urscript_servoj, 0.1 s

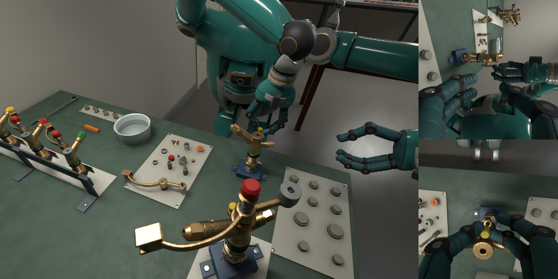R joints 153 13 -112 73 -38 74 154, 409 142 162, -4 -10 -99, -14 99 -9, 10, tips 0 -14 146, 12 19 147, -12 7 145. L joints 47 95 -28 84 -15 86 -98, 450 332 200, -4 -94 -34, -10 -34 94, 30, tips 0 24 145, 12 -23 146, -12 -23 146. Torso joints 412. Base. Camera 881 174 537, -67 -27 -69, -39 92 2
servoj([2.6783, 0.2244, -1.9483, 1.2780, -0.6597, 1.2952, 2.6817]) # right
rq_move(234) # right
set_thumb([0.000, -0.014, 0.146]) # right
set_index([0.012, 0.019, 0.147]) # right
set_middle([-0.012, 0.007, 0.145]) # right
servoj([0.8278, 1.6516, -0.4854, 1.4632, -0.2625, 1.4951, -1.7128]) # left
rq_move(194) # left
set_thumb([0.000, 0.024, 0.145]) # left
set_index([0.012, -0.023, 0.146]) # left
set_middle([-0.012, -0.023, 0.146]) # left
set_torso([0.412])
set_base([0.000, 0.000, 0.0000])

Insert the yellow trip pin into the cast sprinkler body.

servoj([2.6590, 0.2142, -1.9611, 1.2962, -0.6731, 1.2562, 2.6920]) # right
rq_move(255) # right
set_thumb([0.000, -0.007, 0.143]) # right
set_middle([-0.012, -0.005, 0.139]) # right
servoj([0.8275, 1.6522, -0.4852, 1.4643, -0.2621, 1.4943, -1.7127]) # left
rq_move(193) # left
